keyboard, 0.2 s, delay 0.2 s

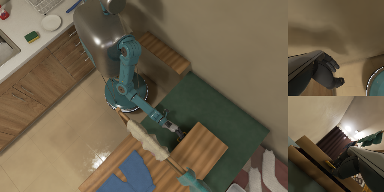R 171 1360 221, 59 59 -55, 43 -81 -41, 0, tips 15 40 124, 22 53 126, 4 54 125. L -335 1714 1153, -10 94 -32, -26 -34 -90, 30, tips 15 -24 124, 21 -69 125, 4 -69 125. Base. Camera 2226, -5 94 35, 100 6 0

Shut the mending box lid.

R> d1 f3
